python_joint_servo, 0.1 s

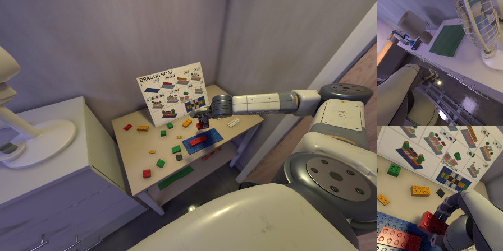R joints 80 78 -96 130 42 -68 78, 469 -322 117, 0 0 -100, 97 -23 0, 26, tips 15 25 124, 23 66 125, 6 66 125, -11 43 56, -22 42 51. L joints -4 143 56 115 124 -115 112, 323 242 522, -5 4 -100, -45 -89 -2, 96, tips 15 12 123, 21 -106 124, 4 -106 125, -13 -107 122, -28 -104 102. Torso joints 630. Base. Head -29 48. Camera 118 -39 600, 58 -33 -74, -49 -87 0
right.servo_j([1.397, 1.353, -1.668, 2.267, 0.725, -1.186, 1.356])
right.gripper.move(0.026)
right.move_thumb(0.015, 0.025, 0.124)
right.move_index(0.023, 0.066, 0.125)
right.move_middle(0.006, 0.066, 0.125)
right.move_ring(-0.011, 0.043, 0.056)
right.move_little(-0.022, 0.042, 0.051)
left.servo_j([-0.069, 2.500, 0.976, 2.001, 2.158, -2.014, 1.949])
left.gripper.move(0.096)
left.move_thumb(0.015, 0.012, 0.123)
left.move_index(0.021, -0.106, 0.124)
left.move_middle(0.004, -0.106, 0.125)
left.move_ring(-0.013, -0.107, 0.122)
left.move_little(-0.028, -0.104, 0.102)
torso.move(0.630)
base.move(0.000, 0.000, 0.000)
head.move(-0.511, 0.840)

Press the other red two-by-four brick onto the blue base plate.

right.servo_j([1.329, 1.499, -1.708, 2.230, 0.709, -0.920, 1.143])
right.gripper.move(0.011)
right.move_thumb(0.017, 0.050, 0.116)
right.move_index(0.022, 0.053, 0.121)
right.move_middle(0.006, 0.054, 0.121)
left.servo_j([-0.070, 2.501, 0.976, 2.000, 2.156, -2.013, 1.948])
head.move(-0.509, 0.840)
